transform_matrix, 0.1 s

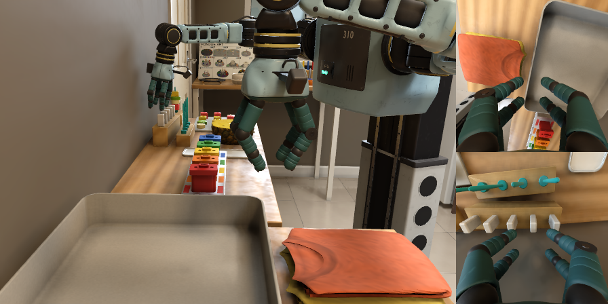R 475 -467 130, 16 -7 -98, 42 91 0, 44, tips 18 -31 131, 19 30 131, -19 30 131, -19 -30 131. L 467 361 200, 0 0 -100, 99 -16 0, 25, tips 19 21 131, 19 -21 131, -19 -20 131, -19 21 131. Base. Camera 702 835 367, -32 -90 -29, -94 34 1
right matrix: -0.894 0.418 0.162 0.475 0.412 0.908 -0.070 -0.467 -0.176 0.004 -0.984 0.130; gripper: 0.044; thumb: 0.018 -0.031 0.131; index: 0.019 0.030 0.131; middle: -0.019 0.030 0.131; ring: -0.019 -0.030 0.131
left matrix: 0.164 0.986 0.000 0.467 0.986 -0.164 -0.001 0.361 -0.001 0.000 -1.000 0.200; gripper: 0.025; thumb: 0.019 0.021 0.131; index: 0.019 -0.021 0.131; middle: -0.019 -0.020 0.131; ring: -0.019 0.021 0.131
base: 0.000 0.000 0.000

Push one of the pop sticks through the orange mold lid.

right matrix: -0.894 0.418 0.162 0.477 0.412 0.908 -0.070 -0.465 -0.176 0.005 -0.984 0.129; gripper: 0.022; thumb: 0.018 -0.020 0.131; index: 0.019 0.018 0.131; middle: -0.019 0.019 0.131; ring: -0.019 -0.019 0.131
left matrix: 0.164 0.986 0.000 0.467 0.986 -0.164 -0.002 0.361 -0.002 0.000 -1.000 0.200; thumb: 0.019 0.020 0.131; index: 0.019 -0.020 0.131; ring: -0.019 0.020 0.130
